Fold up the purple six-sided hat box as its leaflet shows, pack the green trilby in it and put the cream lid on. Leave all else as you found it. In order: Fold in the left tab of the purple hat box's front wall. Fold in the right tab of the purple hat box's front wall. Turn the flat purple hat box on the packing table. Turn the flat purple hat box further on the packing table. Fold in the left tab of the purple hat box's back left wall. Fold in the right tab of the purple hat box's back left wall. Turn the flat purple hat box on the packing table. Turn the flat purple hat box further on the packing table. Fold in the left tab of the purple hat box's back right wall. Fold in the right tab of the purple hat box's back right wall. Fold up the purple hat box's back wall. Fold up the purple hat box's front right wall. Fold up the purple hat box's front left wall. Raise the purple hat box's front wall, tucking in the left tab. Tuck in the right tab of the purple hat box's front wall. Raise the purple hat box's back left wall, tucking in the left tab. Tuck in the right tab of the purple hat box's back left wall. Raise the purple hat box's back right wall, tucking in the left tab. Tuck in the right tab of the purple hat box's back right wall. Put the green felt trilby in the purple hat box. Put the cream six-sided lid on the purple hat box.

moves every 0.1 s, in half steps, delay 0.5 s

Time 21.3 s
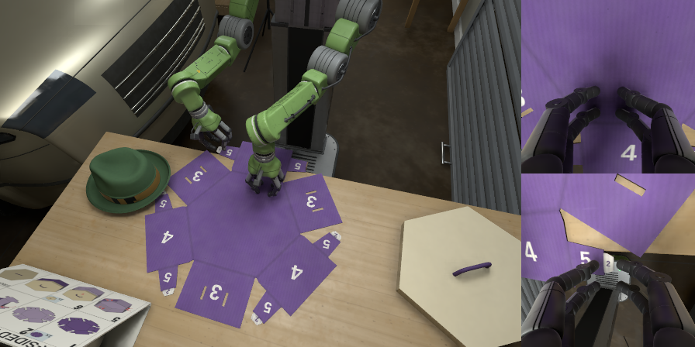C556 R447711428530595492408531526024t518480647i518520647m482520647r482480647e465652501 L486709380497599490404500528024t518520647i518480647m482481646r482519646e536649447

R506496500507500523500i500498499 Lr500504501
R506496498507500523500
R506496498509500524500t500498501i500497499 Lm500497501
R506496500509500524500i500497499
R506496500507500525500t500497501i500496499 Lm500496502r500504502
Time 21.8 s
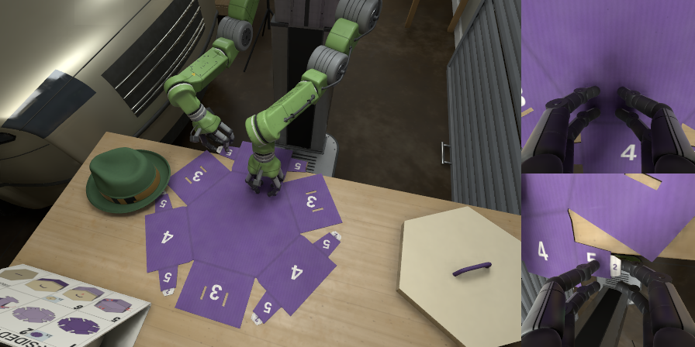C556 R449712427537592489412539526024t518481646i518521647m482520647r482480647e464652501 L486709380497599490404500528024t518520647i518480647m482481647r482519647e536648447

R508498500507498525500 Lr500505502
R508498498507498523500i500496498
R508498500509500523500
R510498499509500524500t500496502
R516498498507500523500i500496499 Lm500495502
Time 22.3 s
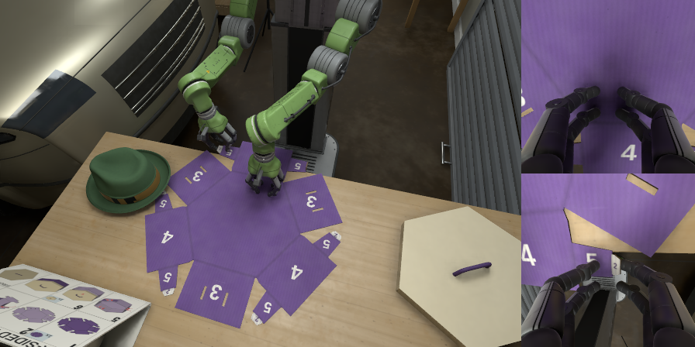C556 R450711427517598495406518528025t518481646i518522647m482520647r482480647e467652502 L486709380497599490404500528024t518520647i518480647m482481646r482519646e536648447

R520498496505500519500t501495502
R520500496504500513500t501493502 Lr500506502
R519502495503500503500
R520504496500500494500t500493502 Lm500494502
R518504497496498487500
